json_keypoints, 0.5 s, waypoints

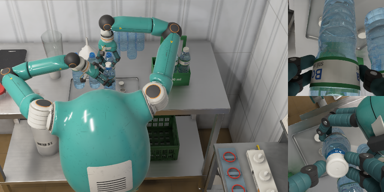R 348 -79 245, 0 1 -100, 44 90 1, 22, tips 0 -20 145, 12 19 146, -12 19 146. L 348 -75 150, 11 -71 -70, 99 17 -2, 52, tips 0 35 145, 12 -35 146, -12 -34 146. Base. Camera -1000 69 1384, 68 -17 -71, -21 -98 3
{"right": {"points": [348.1, -80.3, 365.1, 339.1, -98.3, 244.9, 357.7, -60.1, 245.3], "thumb": [0.0, -20.5, 144.8], "index": [11.5, 18.7, 145.9], "middle": [-11.5, 19.5, 145.7]}, "left": {"points": [334.4, 9.9, 233.6, 383.3, -69.1, 149.5, 312.3, -81.4, 150.7], "thumb": [0.0, 35.0, 145.2], "index": [11.5, -34.7, 146.3], "middle": [-11.5, -33.5, 146.3]}, "base": [0.0, 0.0, 0.000]}

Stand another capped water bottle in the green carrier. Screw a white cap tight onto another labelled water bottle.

{"right": {"points": [347.7, -80.2, 364.7, 341.9, -91.7, 244.6, 354.0, -66.7, 244.8], "thumb": [0.0, -7.7, 140.0], "index": [11.5, 8.5, 142.4], "middle": [-11.5, 8.8, 142.0]}, "left": {"points": [334.2, 9.9, 234.0, 375.9, -70.4, 150.1, 319.4, -80.2, 151.0], "thumb": [0.0, 20.5, 142.3], "index": [11.5, -22.8, 144.5], "middle": [-11.5, -22.7, 144.5]}, "base": [0.1, -0.1, 0.000]}
